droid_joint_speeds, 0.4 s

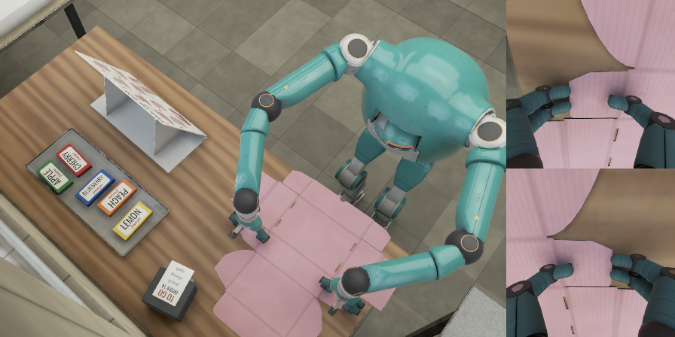R joints 103 43 -76 56 -87 81 -58, 649 -163 2, 0 7 -100, 3 -100 -7, 48, tips 0 -31 129, 12 34 131, -12 34 131. L joints 99 46 -69 63 -93 83 -50, 636 168 2, 1 -6 -100, 4 -100 6, 47, tips 0 31 129, 12 -33 131, -12 -33 131. Torso joints 397. Base. Camera 1028 188 1479, -34 -30 -89, -65 76 -1

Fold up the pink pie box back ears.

[-0.07, 0.19, 0.21, 0.11, 0.23, -0.05, -0.11, 0.73, 0.000, 0.000, 0.000, 0.000, -0.008, -0.001, 0.000, -0.007, -0.001, -0.08, 0.18, 0.21, 0.12, 0.23, -0.08, -0.11, 0.73, 0.000, 0.000, 0.000, 0.000, 0.005, 0.001, 0.000, 0.004, 0.001, 0.000, 0.000, 0.000, 0.000]
